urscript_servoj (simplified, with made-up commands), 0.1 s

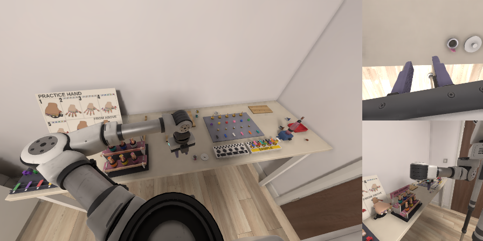R joints -57 95 91 139 88 86 88, 552 -70 95, 0 0 -100, 18 -98 0, 37. Torso joints 635. Base. Head -10 45. Camera 250 -14 629, 70 -12 -71, -17 -98 0
servoj([-0.9902, 1.6524, 1.5919, 2.4211, 1.5312, 1.4959, 1.5358])
rq_move(169)
set_torso([0.635])
set_base([0.000, 0.000, 0.0000])
set_head([-0.1749, 0.7838])

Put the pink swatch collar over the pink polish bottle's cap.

servoj([-0.8010, 1.6154, 1.6470, 2.3881, 1.5929, 1.4775, 1.3520])
set_torso([0.638])
set_base([0.000, 0.000, 0.0001])
